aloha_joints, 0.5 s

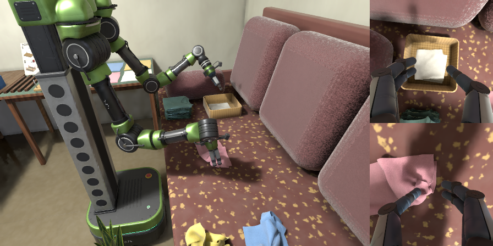R joints 21 8 101 44 -108 80, 528 -302 753, 21 0 -98, -2 -100 0, 40, tips 0 -29 145, 12 28 147, -12 28 146. L joints 7 22 100 43 -95 87, 679 208 883, 50 0 -87, 1 -100 0, 60, tips 0 39 145, 12 -38 146, -12 -38 146. Torso joints 519. Base. Camera 322 -1043 1454, 9 83 -55, 99 -14 -5
[0.117, 0.391, 1.739, 0.752, -1.659, 1.526, 0.47, 0.000, 0.039, 0.145, 0.012, -0.038, 0.146, -0.012, -0.038, 0.146, 0.365, 0.139, 1.768, 0.771, -1.881, 1.404, 0.32, 0.000, -0.029, 0.145, 0.012, 0.028, 0.147, -0.012, 0.028, 0.146, 0.519, 0.000, 0.000, 0.000]

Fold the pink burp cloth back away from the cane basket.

[0.117, 0.391, 1.738, 0.752, -1.659, 1.526, 0.48, 0.000, 0.039, 0.145, 0.012, -0.038, 0.146, -0.012, -0.038, 0.147, 0.300, 0.053, 2.009, 0.810, -1.872, 1.459, 0.32, 0.000, -0.030, 0.145, 0.012, 0.028, 0.147, -0.012, 0.028, 0.146, 0.519, 0.000, 0.000, 0.000]
